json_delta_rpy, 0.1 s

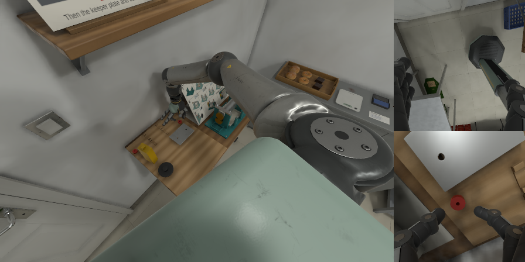R 640 -282 61, -1 0 -100, 24 97 0, 40, tips 0 -29 145, 23 101 130, 0 28 146, -23 103 129. L 295 470 577, 0 -2 -100, 0 -100 2, 126, tips 0 76 145, 23 -74 147, 0 -74 147, -23 -74 147. Base. Head -36 56. Camera 113 -40 767, 45 -33 -83, -59 -81 0

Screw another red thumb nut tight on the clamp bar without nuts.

{}
